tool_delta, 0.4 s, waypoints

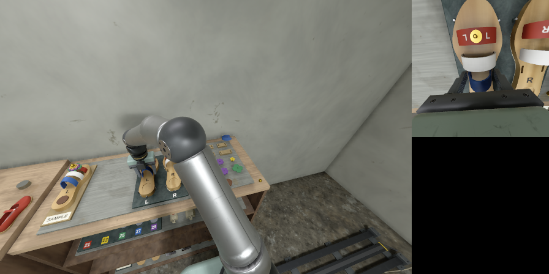R -296 564 444, 0 100 0, 97 0 26, 63. Base. Camera 624, 0 60 80, 100 0 0

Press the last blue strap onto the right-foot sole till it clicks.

R501503474500500501500 B500500500
